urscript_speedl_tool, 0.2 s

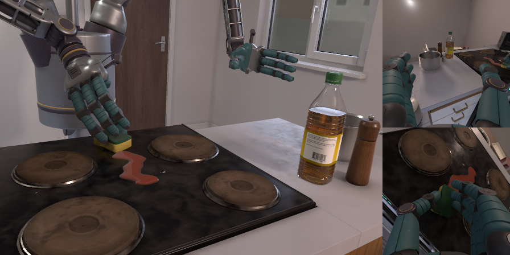R -197 317 913, 56 70 -43, -20 -40 -90, 30, tips 0 -32 232, 37 26 235, 0 26 235, -37 30 235. L 289 171 1318, 17 7 -98, -98 -3 -17, 202, tips 0 120 232, 37 -117 234, 0 -117 234, -37 -117 234. Camera 371, 2 31 95, 100 -6 0

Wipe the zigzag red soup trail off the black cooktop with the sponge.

speedl(in_tool([-0.003, -0.003, 0.000, 0.00, 0.00, 0.00]), a=5) # right
rq_move(220) # right
set_thumb([0.000, 0.000, 0.000]) # right
set_index([0.000, 0.000, 0.000]) # right
set_middle([0.000, 0.000, 0.000]) # right
set_ring([0.000, 0.000, 0.000]) # right
speedl(in_tool([0.000, -0.001, -0.002, 0.00, 0.00, 0.00]), a=5) # left
rq_move(0) # left
set_thumb([0.000, 0.000, 0.000]) # left
set_index([0.000, 0.000, 0.000]) # left
set_middle([0.000, 0.000, 0.000]) # left
set_ring([0.000, 0.000, 0.000]) # left
